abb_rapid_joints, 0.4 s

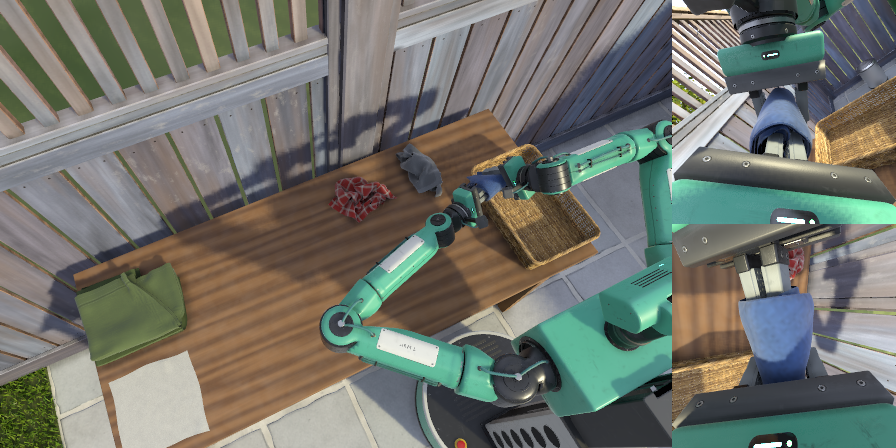R joints 103 30 -79 119 72 -87 -18, 550 -25 1181, 58 19 -79, 76 23 61, 42. L joints 91 50 -90 124 -154 0 -173, 528 -3 1199, 29 -96 0, -52 -16 -84, 4. Torso joints 637. Base. Camera 119 675 2326, 39 -19 -90, -43 -90 1
T_ROB_R: MoveAbsJ [103.0,29.7,-79.1,118.9,72.4,-87.4,-17.9], vmax, fine, tool0;
T_ROB_R: g_MoveTo 41.7;
T_ROB_L: MoveAbsJ [90.5,50.4,-89.8,124.1,-153.5,0.4,-173.5], vmax, fine, tool0;
T_ROB_L: g_MoveTo 4.1;
Set_torso [637.0];
Set_base [0.0,0.0,0.0];

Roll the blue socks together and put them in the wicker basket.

T_ROB_R: g_MoveTo 38.6;
T_ROB_L: MoveAbsJ [90.4,50.4,-89.6,124.0,-153.6,0.6,-173.6], vmax, fine, tool0;
T_ROB_L: g_MoveTo 0.4;
